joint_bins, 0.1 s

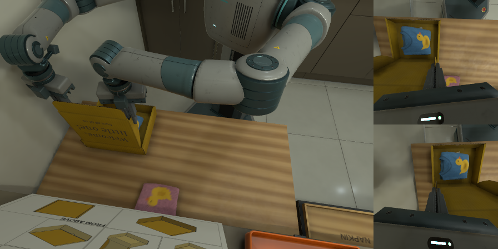R joints 89 31 -80 72 -94 98 20, 734 -239 222, 0 0 -100, -36 93 0, 2. L joints 101 8 -100 84 -78 83 115, 620 -47 222, 0 0 -100, -66 75 0, 2. Torso joints 703. Base. Camera 814 342 835, -41 -33 -85, -63 77 1

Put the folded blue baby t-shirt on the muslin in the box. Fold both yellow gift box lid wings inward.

128 128 128 128 128 128 138 8 128 128 127 127 128 128 137 8 128 128 128 128
